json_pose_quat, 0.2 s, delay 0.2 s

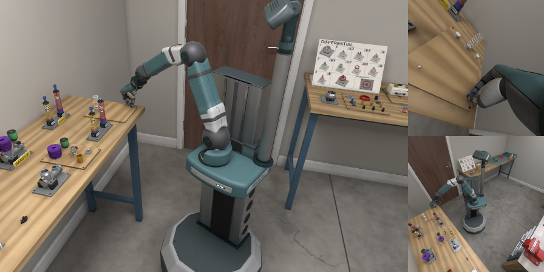R 17 -574 24, -20 -4 -98, 18 -98 0, 0, tips 16 40 124, 16 57 125, 7 44 72. Base. Camera 968 582 790, -68 -49 -54, -61 79 6
{"arm": {"position": [0.017, -0.574, 0.024], "rotation": [0.011, 0.990, 0.092, -0.102], "gripper": 0.000, "thumb": [0.016, 0.040, 0.124], "index": [0.016, 0.057, 0.125], "middle": [0.007, 0.044, 0.072]}, "base": [0.000, 0.000, 0.000]}

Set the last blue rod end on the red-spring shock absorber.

{"arm": {"position": [0.036, -0.570, 0.067], "rotation": [0.013, 0.989, 0.110, -0.102], "thumb": [0.016, 0.050, 0.120], "index": [0.018, 0.048, 0.121], "middle": [0.007, 0.044, 0.067]}}
